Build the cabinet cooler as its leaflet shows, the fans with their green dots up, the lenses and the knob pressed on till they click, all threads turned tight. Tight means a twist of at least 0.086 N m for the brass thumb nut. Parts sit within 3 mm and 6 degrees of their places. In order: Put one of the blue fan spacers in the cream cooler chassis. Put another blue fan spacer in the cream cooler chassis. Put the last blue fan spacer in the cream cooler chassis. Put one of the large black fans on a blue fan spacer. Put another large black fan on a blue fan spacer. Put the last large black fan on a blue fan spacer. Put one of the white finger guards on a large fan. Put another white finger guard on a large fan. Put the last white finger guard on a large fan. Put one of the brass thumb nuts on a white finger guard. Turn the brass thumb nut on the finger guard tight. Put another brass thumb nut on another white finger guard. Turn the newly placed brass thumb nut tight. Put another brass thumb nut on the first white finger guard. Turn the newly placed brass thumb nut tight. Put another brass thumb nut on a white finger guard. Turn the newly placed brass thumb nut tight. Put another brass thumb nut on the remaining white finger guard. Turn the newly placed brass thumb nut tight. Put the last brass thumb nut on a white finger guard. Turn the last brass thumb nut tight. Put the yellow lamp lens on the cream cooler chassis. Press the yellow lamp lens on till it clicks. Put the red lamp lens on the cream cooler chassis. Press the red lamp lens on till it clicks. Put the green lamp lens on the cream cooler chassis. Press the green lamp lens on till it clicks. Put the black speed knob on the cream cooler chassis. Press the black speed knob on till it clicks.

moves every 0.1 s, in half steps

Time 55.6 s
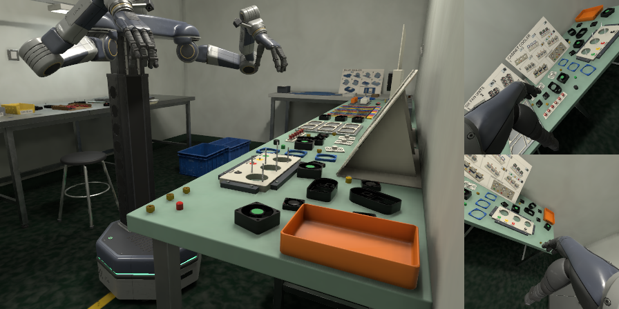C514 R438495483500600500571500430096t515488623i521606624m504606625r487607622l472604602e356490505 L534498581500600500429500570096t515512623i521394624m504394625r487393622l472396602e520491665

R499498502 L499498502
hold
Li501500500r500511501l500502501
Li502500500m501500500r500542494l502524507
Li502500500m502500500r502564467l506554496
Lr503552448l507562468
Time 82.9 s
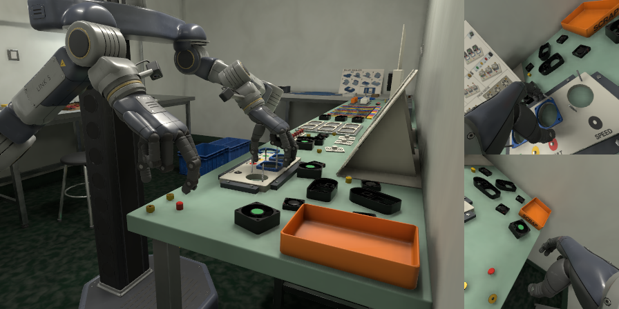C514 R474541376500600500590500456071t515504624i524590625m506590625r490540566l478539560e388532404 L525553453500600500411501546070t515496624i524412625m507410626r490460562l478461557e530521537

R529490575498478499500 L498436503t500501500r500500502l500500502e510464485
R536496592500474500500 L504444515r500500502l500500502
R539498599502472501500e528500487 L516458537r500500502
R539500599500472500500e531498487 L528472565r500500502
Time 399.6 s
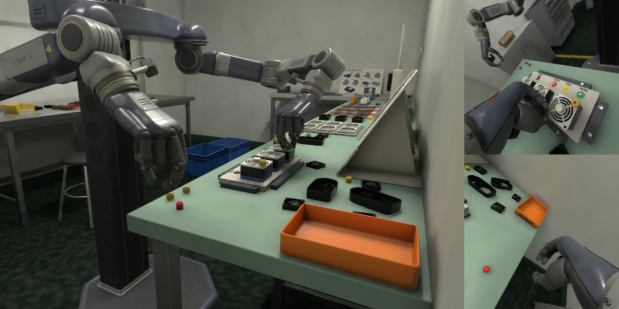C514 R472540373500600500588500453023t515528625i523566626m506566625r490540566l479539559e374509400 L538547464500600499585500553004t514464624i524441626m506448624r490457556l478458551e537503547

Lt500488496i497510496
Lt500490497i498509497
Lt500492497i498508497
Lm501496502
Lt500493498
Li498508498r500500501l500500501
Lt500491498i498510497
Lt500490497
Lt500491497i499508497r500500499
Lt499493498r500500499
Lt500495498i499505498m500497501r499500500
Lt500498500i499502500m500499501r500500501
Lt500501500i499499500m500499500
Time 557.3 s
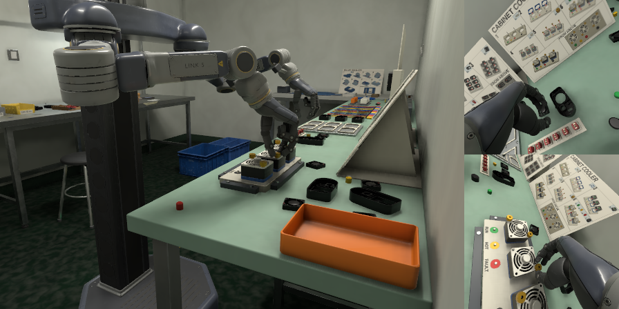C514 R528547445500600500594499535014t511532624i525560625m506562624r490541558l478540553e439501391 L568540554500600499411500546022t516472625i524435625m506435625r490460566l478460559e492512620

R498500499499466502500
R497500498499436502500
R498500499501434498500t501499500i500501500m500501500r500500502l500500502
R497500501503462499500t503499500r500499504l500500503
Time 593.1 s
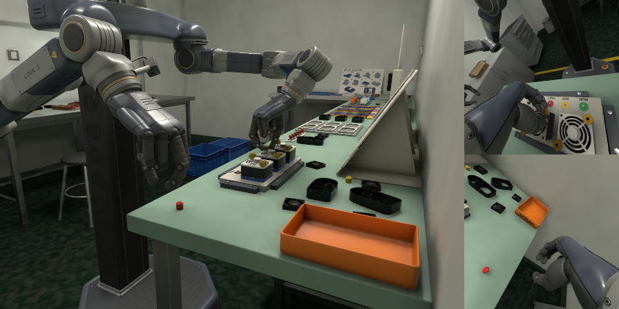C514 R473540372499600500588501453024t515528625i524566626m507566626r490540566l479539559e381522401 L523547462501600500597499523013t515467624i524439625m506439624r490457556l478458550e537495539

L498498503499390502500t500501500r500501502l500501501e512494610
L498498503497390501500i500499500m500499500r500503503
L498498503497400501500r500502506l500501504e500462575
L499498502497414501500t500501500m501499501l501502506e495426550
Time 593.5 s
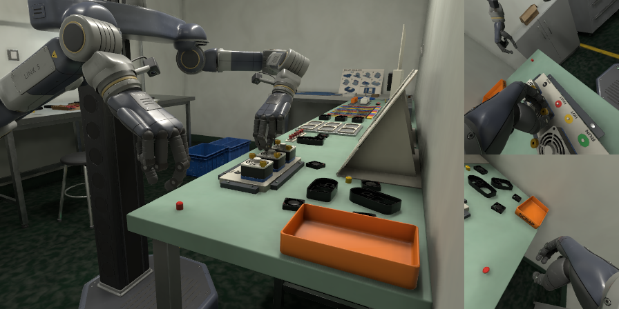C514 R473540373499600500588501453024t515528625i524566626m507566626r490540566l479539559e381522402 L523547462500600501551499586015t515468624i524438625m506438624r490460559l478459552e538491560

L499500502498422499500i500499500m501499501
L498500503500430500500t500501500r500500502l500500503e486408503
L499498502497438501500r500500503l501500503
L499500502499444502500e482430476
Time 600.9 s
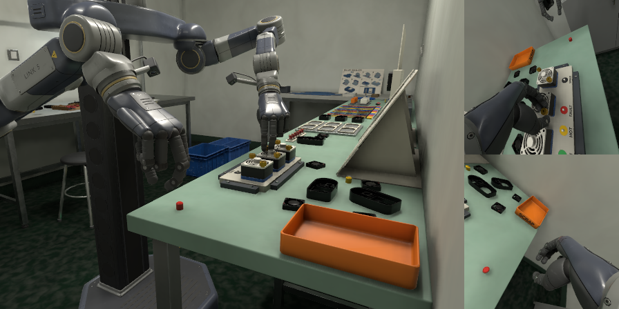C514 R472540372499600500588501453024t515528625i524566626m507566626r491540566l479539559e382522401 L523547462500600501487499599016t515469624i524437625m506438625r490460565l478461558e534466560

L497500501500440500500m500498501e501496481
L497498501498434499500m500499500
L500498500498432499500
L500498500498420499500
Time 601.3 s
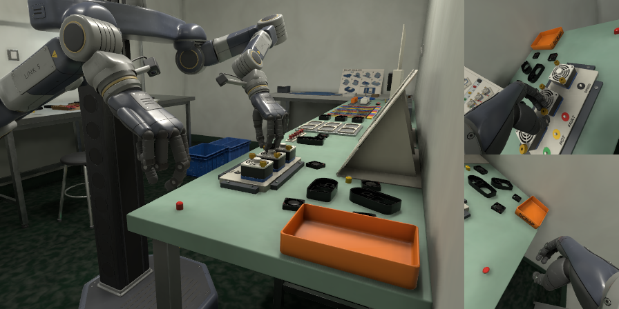C514 R473540373499600500588501453024t515528625i524566626m507566626r490540566l479539559e382522401 L523548462500600500440500580017t515469624i524437625m506437625r491460565l478461559e534466553

L498498499500402500500r500500501e495504412
L498498499500392500500l500500501e484504392
L497498501500390500500
L498500503500390500500e475522401
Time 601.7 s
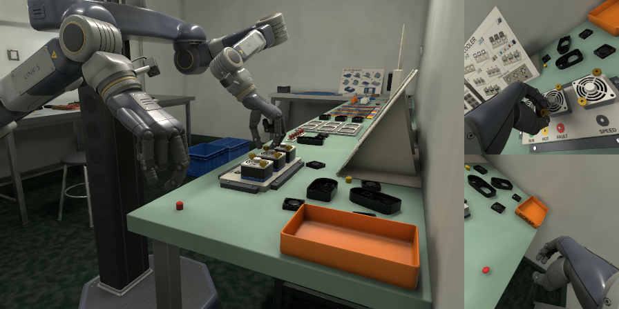C514 R472540372499600500588501453024t515528625i524566626m507566626r490540566l479539559e382522401 L522547462500600499401500513017t515469624i524437625m506437625r491460566l478461560e532468533

L498500503500390500500
L498500503503418499500e476524433
L498502503503464499500
L498500503
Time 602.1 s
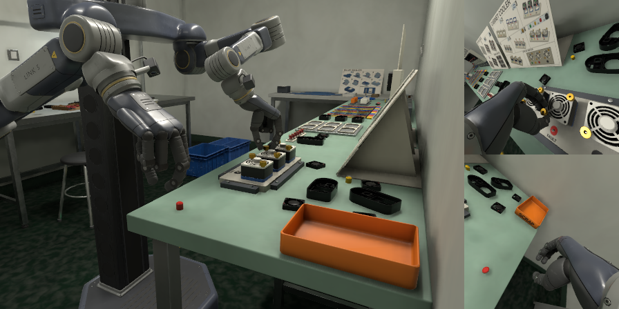C514 R473540372499600500588501453024t515528625i524566626m507566626r490540566l479539559e382522401 L522547462501600500406501466017t515469624i524437625m506437625r491460566l478461560e527472519

hold
Lt500496500i500504500m500504500
hold
Li500504500m500504500
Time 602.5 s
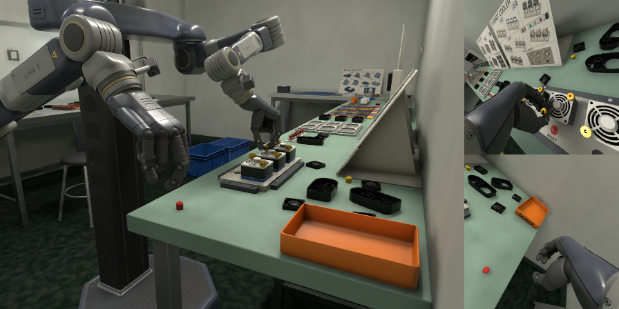C514 R473540372499600500588501453024t515528625i524566626m507566626r490540566l479539559e382522401 L522547462501600500406501466010t515465624i524441625m506440625r491460566l478461560e527472519

Lt500497500i500504500
Lt500498499i499501499r500500499l501500499
Lt500493498i499503499m500503499r500500497l501500497
Lt500492497i499503498m500504498
Lt500492498i499505499m500505498r500500497
L501498503499528502500t501492498r499500497l501500497
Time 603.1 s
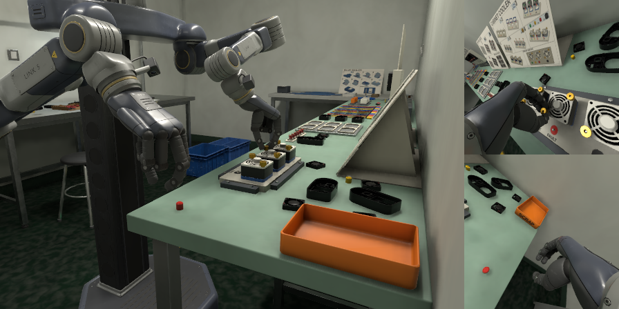C514 R473540372499600500588501453024t515528625i524566626m507566626r490540566l479539559e382522401 L522548462501600500406501466008t515464624i524441625m506441625r491460563l479461557e527472519

L501498503499572502500e521478555
L501498503500600500500r500500497
L499500504501608498500t501490497m500505498r500499497l500500498e525476592
L501500503500610500500t501489496i499505498l500500498
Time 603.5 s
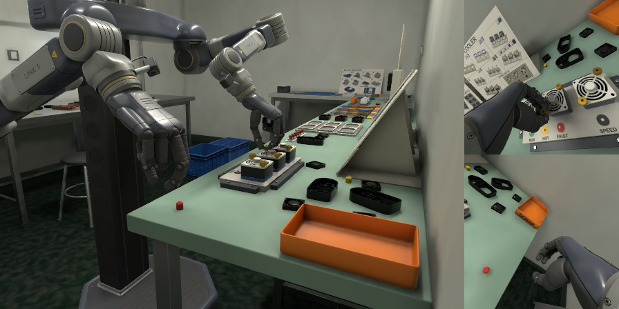C514 R472540373499600500588501453024t515528625i524566626m507566626r490540566l479539559e382522401 L522548462500600500405500532007t516464624i523442625m506442625r490460560l479461554e532467535

L501500503500610500500t501487496m500505498r500499497l500499498e518492609
L499498504499596502500
L499500504499578502500r500499498l500499499e498486564
L501500503499568502500
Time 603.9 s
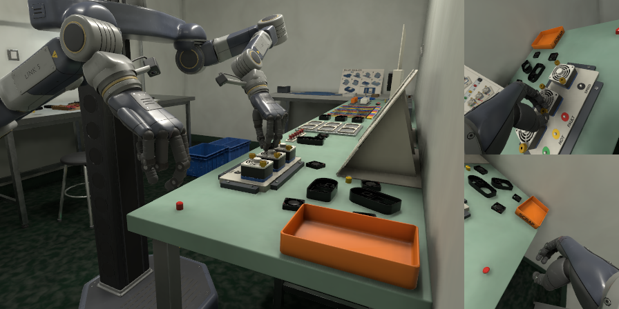C514 R473540373499600500588501453024t515528625i524566626m507566626r490540566l479539559e381522401 L522548462500600501451499587007t516463624i524442625m506441625r490459557l479460552e534465554

L499498502500564500500e499500533
L500500500500558500500t500489496i499506498r499499499l500499499
L502500501498556499500e510534521
L502498501497556501500
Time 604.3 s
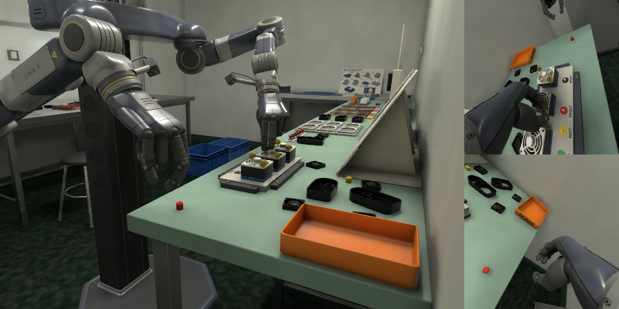C514 R473540373499600500588501453024t515528625i524566626m507566626r490540566l479539559e382522401 L523547462500600500495500600007t516464624i524442625m506442625r490458556l478459551e535468560

L500498500500558500500
L499500502500566500500e516588498
L499500502500576500500
L499498502500586500500e510572461
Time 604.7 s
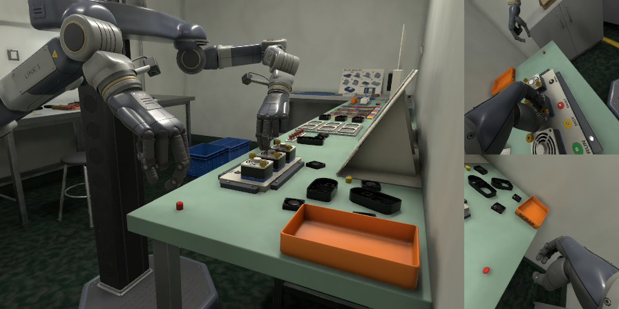C514 R473540373499600500588501453024t515528625i524566626m507566626r490540566l479539559e382522401 L523547462500600500543500590007t516464624i524442625m506442625r490458556l478459551e538486561

L500500500500598500500
L500500500501606498500e498532407
L499498502503610499500
L499498502503612499500e479498377
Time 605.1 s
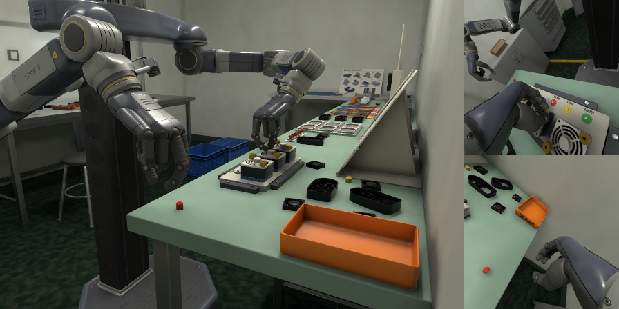C514 R473540373499600500588501453024t515528625i524566626m507566626r490540566l479539559e382523401 L523547462500600499594500534007t516464624i524442625m506442625r490458556l478459551e537494543

L499500502503612499500
L496498502501590498500
L498496503503546499500
L498498503
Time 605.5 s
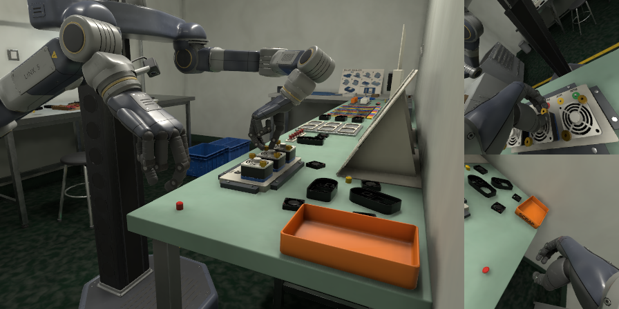C514 R473540372499600500588501453024t515528625i524566626m507566626r490540566l479539559e381522402 L523547462499600499596500474007t516464624i524442625m506442625r490458556l478459551e532493525

hold
hold
Lt499493498i499503499m500503499
Lt500499500i500501500m500501500
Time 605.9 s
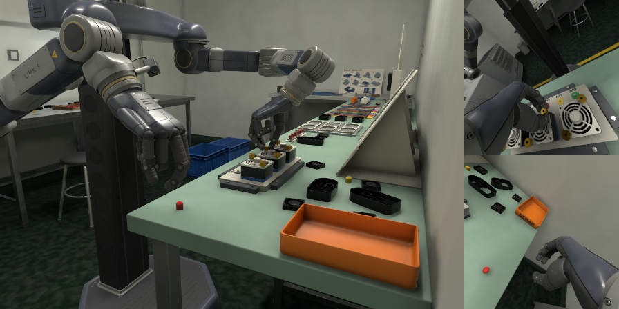C514 R473540372499600500588501453024t515528625i524566626m507566626r490540566l479539559e381522402 L523548462500600500596500473007t516464624i524442625m506442625r490458556l478459551e532493524

Lt500501500i500498500m500499500
Lt500502500i500497500m500497500
Lt500502500i500497500m500497500
hold
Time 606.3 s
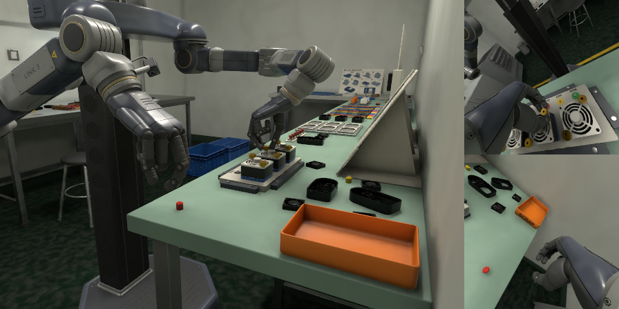C514 R472540372499600500588501453024t515528625i524566626m507566626r490540566l479539559e381522402 L523547462500600500596500473013t516467624i524439625m506439625r490458556l478459551e532493524

hold
Lm500499500r500500501l500500501
Lt500501500i500499500r500500503l500500503
Lt499501500m500499500r500501503l500501503
Lt499502500r500502507l501502505e498516499
L501498503498492499500t499501500l500501503
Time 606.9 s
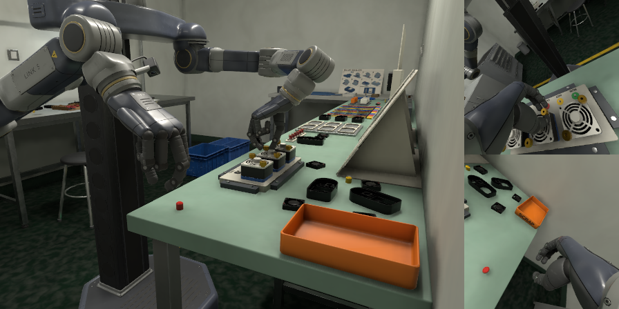C514 R472540372499600500588501453024t515528625i524566626m507566626r490540566l479539559e381522402 L523547462500600500596500473016t515468624i524438625m507438625r490459560l478460554e532494524

L501500503498454499500r500500504l500500503
L499500504500414500500r500500502l500500502
L498500506500394500500r500500502
L498498503497390501500
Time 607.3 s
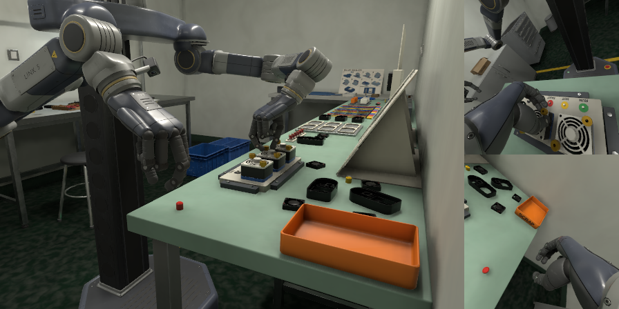C514 R473540373499600500588501453024t515528625i524566626m507566626r490540566l479539559e382522401 L523548462501600501596499527016t515469624i524438625m506437625r490460565l478460558e537499540

L498498503497390501500l501500501e510506610
L498498503497392501500
L496498502497402501500
L497498501497412501500l500501501e499460555
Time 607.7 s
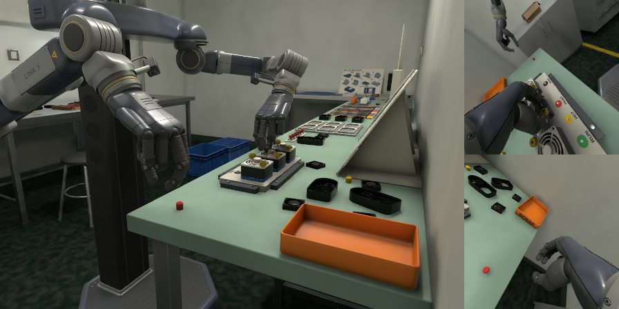C514 R472540373499600500588501453024t515528625i524566626m507566626r490540566l479539559e381522402 L523548462501600500548499588016t515469624i524438625m506437625r490460566l479460559e538498561

L499498502498418499500
L498500503500426500500
L499502502499430502500
L499500502499430502500l501500500e500472486
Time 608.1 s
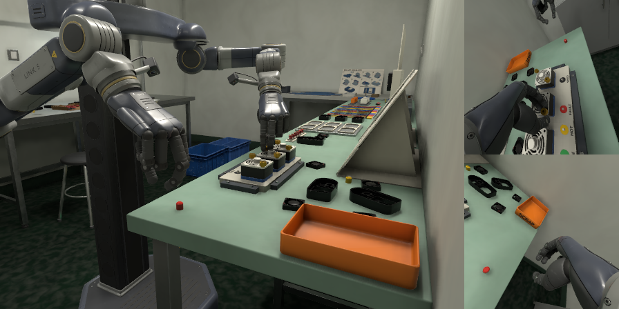C514 R472540373499600500588501453024t515528625i524566626m507566626r491540566l479539559e381522402 L523548462500600500492500600016t515469624i524438625m507439625r490460566l478461560e538486564

L499500502500428500500m500498501
L497500501500426500500
L497498501498420499500
L497498501498406499500e499498412
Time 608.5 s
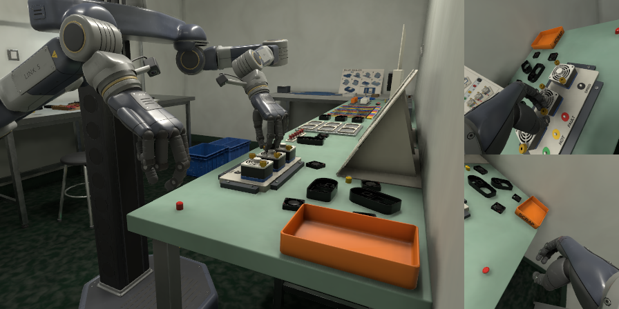C514 R473540372499600500588501453024t515528625i524566626m507566626r491540566l479539559e382522401 L522548462500600500439500580016t515469624i524438625m507437626r490460566l478461560e538484555

L498498499500394500500
L500498500500390500500e482512381
L497500501500390500500e474510388
L496502502503390499500e465486394
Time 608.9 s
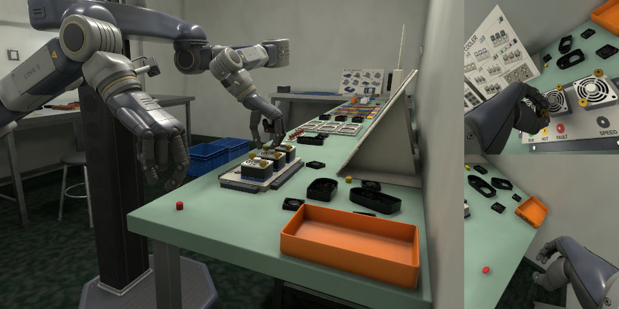C514 R473540372499600500588501453024t515528625i524566626m507566626r490540566l479539559e382522401 L523548462500600499401500510016t515469624i524438625m507437626r490460566l478461559e535486532

L498500503503404499500e460462410
L498496503502444501500e473466450
hold
L499498504500498500500
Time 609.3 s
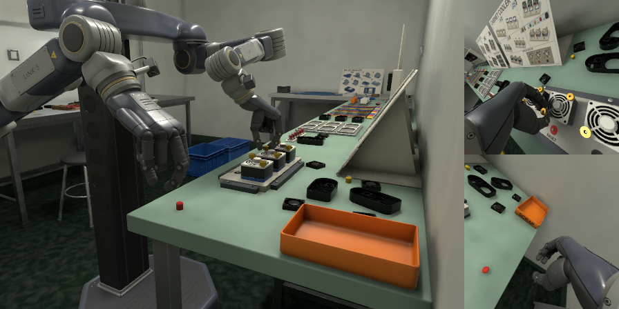C514 R472540372499600500588501453024t515528625i524566626m507566626r490540566l479539559e382522401 L522547462500600500406500466016t515469624i524438625m507437626r490460566l478461559e530480521

Lt500495500i500505500m500506500
hold
Lt500495500i500505500m500506500
Lt500497499i499501500m500502499
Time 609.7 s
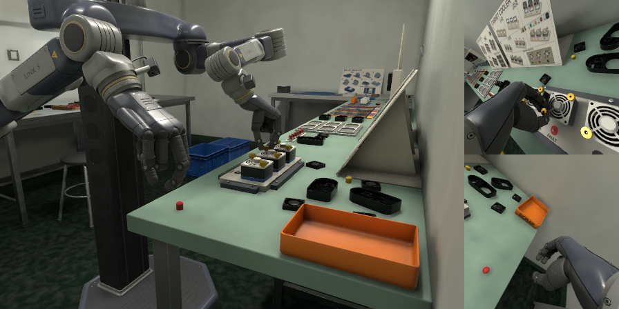C514 R473540373499600500588501453024t515528625i524566626m507566626r490540566l479539559e382522401 L522547462501600500406500466010t515466625i524441626m507441626r490460566l478461559e530480521

Lt501492497i499503498m499504497r500500498l501500498
Lt501487495i499505497m499506496r500500497
L499500502500514500500m499507496l501499497
L499500502500556500500t500491497i499504499m500505498r500500497
L501498503500592500500t500493498i499503499m500504498r500500497l501500497e527476574
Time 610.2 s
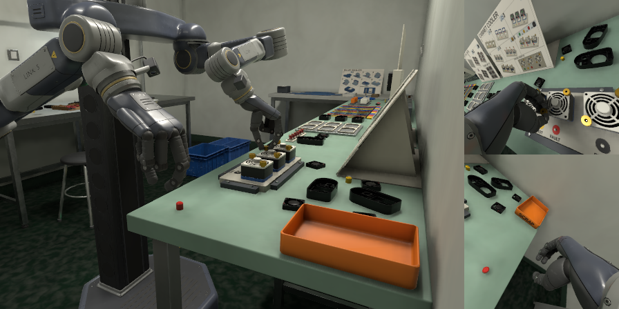C514 R472540372499600500588501453024t515528625i524566626m507566626r490540566l479539559e382522401 L522548462500600500401500484007t515464624i524442625m506441625r490460563l479460557e531479524

L499498504500606500500l500500498e528472594
L499498504500608500500t501491497i499504499m500505498r500500497l500500498e525480606
L501498503500610500500t501489497i499505499m500506498l500500498e518490612
L501500503500604500500t500488496r500499497l500499498e512496607
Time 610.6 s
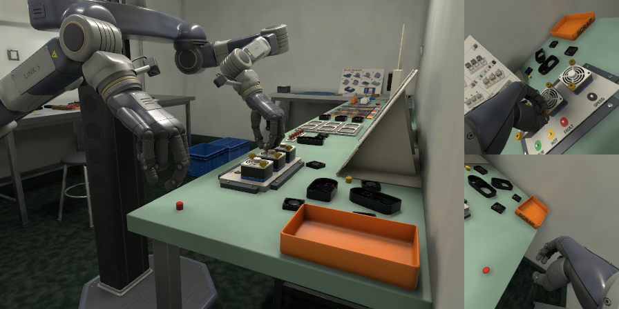C514 R473540373499600500588501453024t515528625i524566626m507566626r490540566l479539559e382522401 L522548462500600501428500569008t516465624i523442625m506441625r490460559l479460553e536474546

L501500503499590502500i499505498l500499498e499484579
L501500503499576502500t500488496i499506498m500507497r500499498
L501500503499570502500r500499498l500499499
L501498503499566502500
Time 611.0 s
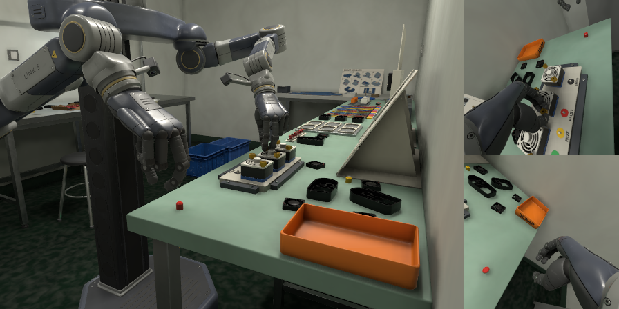C514 R472540372499600500588501453024t515528625i524566626m507566626r490540566l479539559e382522401 L522548462500600501479499598007t515464624i524442625m506441625r490459557l478459552e536473560

L501498503500562500500e504528522
L501500503500560500500t500488496r500498499l500499499e507538512
L502500501500564500500
L501498503498572499500
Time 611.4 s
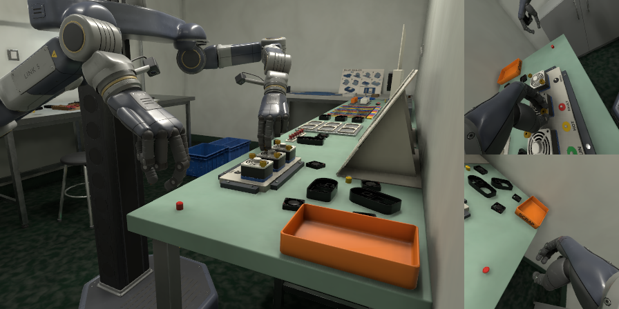C514 R472540373499600500588501453024t515528625i524566626m507566626r490540566l479539559e381522401 L523548462500600501526499597007t515464624i524442625m506442625r490457555l478458551e537482563

L499498502497578501500e507570476
L500500500500590500500
L500498500501602498500e501538421
L499498502501608498500
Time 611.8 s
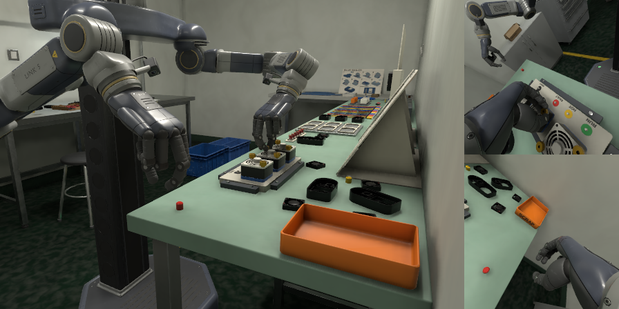C514 R473540373499600500588501453024t515528625i524566626m507566626r490540566l479539559e382522401 L523548462500600500583500556007t515464624i524442625m506442625r490457555l478458551e538495553

L499500502501610498500e487502387
L499498502500610500500
L499498502501610498500e468484384
L497498501503578499500
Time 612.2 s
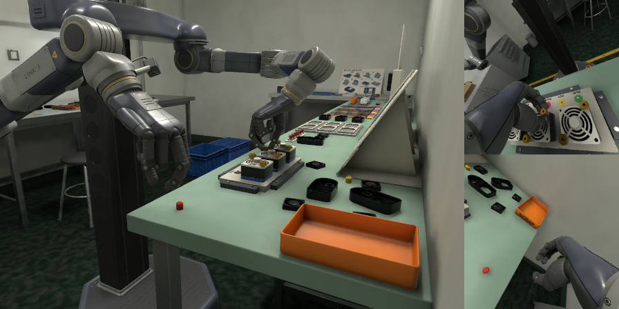C514 R473540372499600500588501453024t515528625i524566626m507566626r490540566l479539559e381522402 L523548462499600499598500480007t515465624i524442625m506442625r490457555l478458551e534494529

L499496502503532499500
L498498503
Lt499488496i499505498m500504498
Lt499492498i499503499m500502499
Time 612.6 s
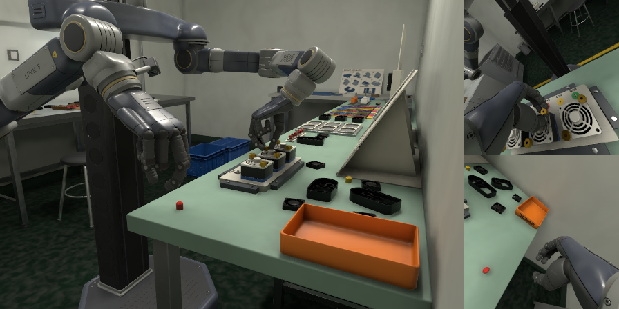C514 R473540373499600500588501453024t515528625i524566626m507566626r490540566l479539559e381522402 L523548462499600500596501473007t515465624i524443625m506442625r490457555l478458551e532494525

Lt500496499i500501500m500501500
Lt501500500i500499500m500501500
Lt501501500i500498500m500499500
Lt500502500i500497500m500497500
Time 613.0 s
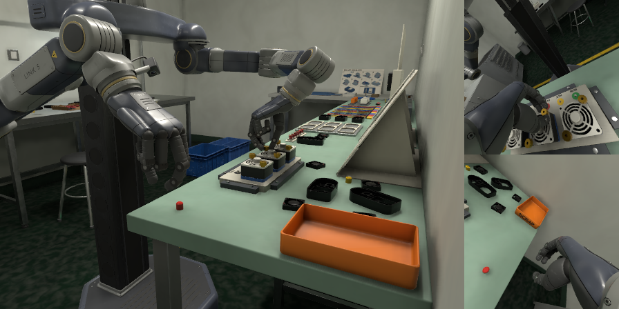C514 R472540372499600500588501453024t515528625i524566626m507566626r490540566l479539559e381522402 L523547462499600500596501473011t515467624i524441625m506441625r490457555l478458551e532494525

hold
Li500498500m500498500
hold
hold
L501500503499468497500
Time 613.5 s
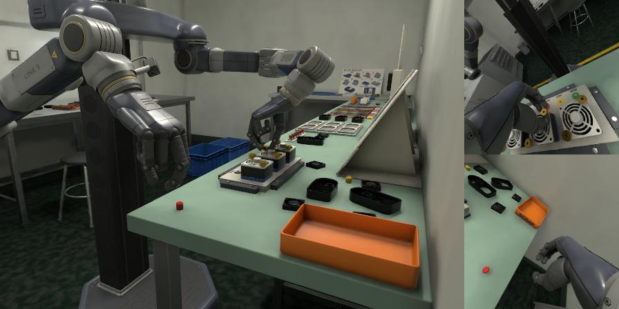C514 R472540372499600500588501453024t515528625i524566626m507566626r490540566l479539559e381522402 L523548462500600500597500476014t515468624i524439625m506439625r490457555l478458551e532494525

L501500503499422497500e527508578
L501498506498396499500m500499500r500501501l500501501
L498498506499390502500t500501500i500499500r500501502e522506609
L498498503497390501500r500501505l502502505
